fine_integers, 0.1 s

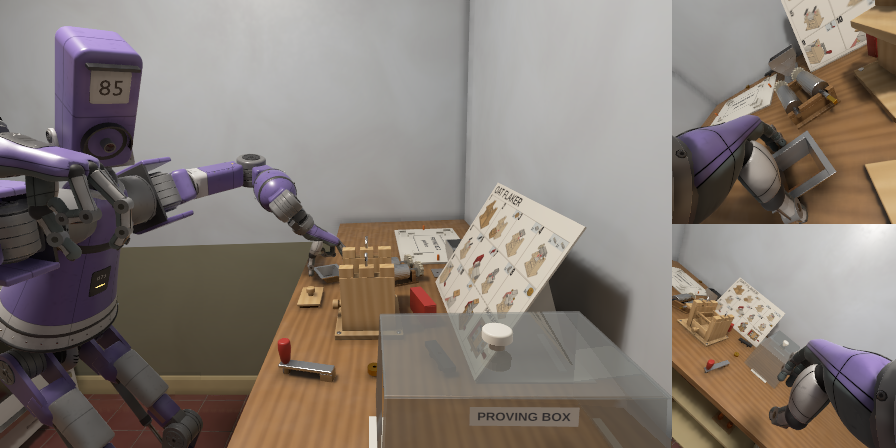R 490 -340 318, 19 9 -98, 89 41 21, 38, tips 15 20 124, 24 73 125, 6 73 125, -10 41 66. L 492 354 24, 0 1 -100, -78 -62 0, 87, tips 15 4 124, 24 -97 125, 6 -98 125, -10 -40 66. Base. Camera 902 -658 437, -34 91 -25, 94 34 -6
48962,-33972,31837,16237,25403,2695,3797,1488,2029,12390,2363,7324,12532,622,7329,12538,-987,4076,6564,49188,35351,2427,-28224,13677,112,8673,1531,416,12393,2369,-9747,12518,581,-9766,12518,-985,-3986,6616,0,0,0

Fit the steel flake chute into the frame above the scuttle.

48963,-33980,31831,16238,25403,2700,3827,1451,2043,12392,2360,7322,12534,625,7332,12534,-987,4071,6501,49218,35356,2187,-28226,13668,80,8669,1528,406,12396,2380,-9811,12510,584,-9748,12518,-954,-3957,6687,-1,-1,0
